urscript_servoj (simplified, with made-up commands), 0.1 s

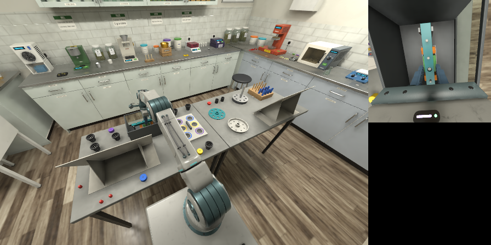R joints -6 65 -1 50 10 65 90, 749 96 953, -1 15 -99, 100 1 -1, 31. Torso joints 608. Base. Camera -3 116 1622, 64 -30 -71, -42 -91 0
servoj([-0.0966, 1.1286, -0.0137, 0.8772, 0.1791, 1.1359, 1.5719])
rq_move(184)
set_torso([0.608])
set_base([0.000, 0.000, 0.0000])

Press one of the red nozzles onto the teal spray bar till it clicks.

servoj([-0.1054, 1.0718, -0.0180, 0.9280, 0.1777, 1.1330, 1.5782])
set_base([0.000, 0.000, 0.0001])
